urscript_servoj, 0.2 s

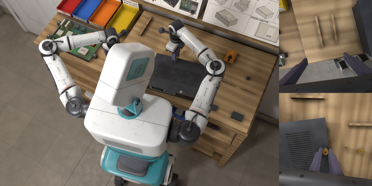R joints 92 13 -94 64 -86 88 -20, 562 -75 97, 0 0 -100, 94 -33 0, 21. L joints 108 48 -111 107 -81 80 41, 444 224 106, 0 0 -100, -26 -97 0, 128. Torso joints 379. Base. Camera -311 -257 1448, 40 21 -89, 28 -95 -10
servoj([1.6104, 0.2353, -1.6358, 1.1165, -1.5088, 1.5377, -0.3552]) # right
rq_move(213) # right
servoj([1.8859, 0.8360, -1.9362, 1.8742, -1.4111, 1.3880, 0.7203]) # left
rq_move(0) # left
set_torso([0.379])
set_base([0.000, 0.000, 0.0000])

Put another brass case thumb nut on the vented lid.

servoj([1.5976, 0.2345, -1.6412, 1.1150, -1.5160, 1.5252, -0.3552]) # right
rq_move(223) # right
set_base([0.000, 0.000, 0.0001])
